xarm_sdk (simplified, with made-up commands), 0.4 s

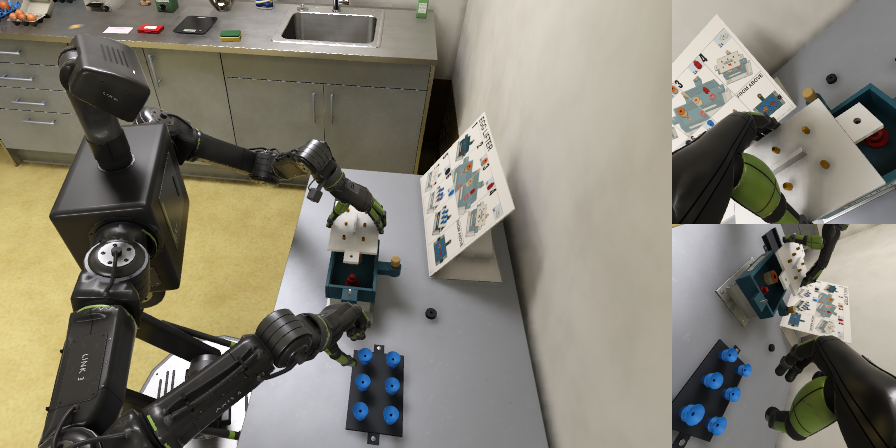R 432 -336 202, 49 -18 -85, 35 94 1, 39, tips 15 20 124, 24 73 125, 6 74 125, -10 40 66, -21 39 60. L 506 29 144, 0 0 -100, -96 28 0, 96, tips 16 19 120, 21 -112 121, 4 -111 123, -12 -111 120, -28 -104 102. Base. Camera 329 -750 938, 11 70 -70, 99 -15 1
right.set_servo_cartesian([432.4, -336.4, 202.3, 179.5, 31.7, 159.2])
right.set_gripper_position(344)
right.move_thumb(14.5, 19.8, 123.9)
right.move_index(24.1, 73.4, 125.5)
right.move_middle(6.4, 73.9, 125.0)
right.move_ring(-9.8, 40.2, 65.9)
right.move_little(-21.3, 38.9, 59.7)
left.set_servo_cartesian([506.5, 29.4, 143.8, -179.7, -0.1, -106.4])
left.set_gripper_position(850)
left.move_thumb(15.8, 18.8, 119.8)
left.move_index(21.0, -112.1, 120.5)
left.move_middle(3.8, -111.2, 122.8)
left.move_ring(-12.4, -111.3, 119.6)
left.move_little(-28.3, -104.5, 101.9)
base.move(0.0, 0.0, 0.0)

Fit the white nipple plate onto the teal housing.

right.set_servo_cartesian([432.4, -336.6, 202.3, 179.5, 31.7, 159.2])
right.set_gripper_position(345)
right.move_thumb(14.7, 19.7, 123.9)
right.move_index(23.3, 74.1, 124.7)
right.move_middle(6.4, 74.0, 125.0)
right.move_ring(-10.2, 40.2, 65.9)
right.move_little(-21.1, 38.9, 59.9)
left.set_servo_cartesian([495.0, -31.1, 132.5, -179.9, -1.5, -106.8])
left.move_thumb(12.8, 1.8, 123.8)
left.move_index(21.1, -97.0, 125.0)
left.move_middle(4.2, -99.6, 124.7)
left.move_ring(-11.9, -104.5, 121.7)
base.move(0.0, -0.3, 0.0)
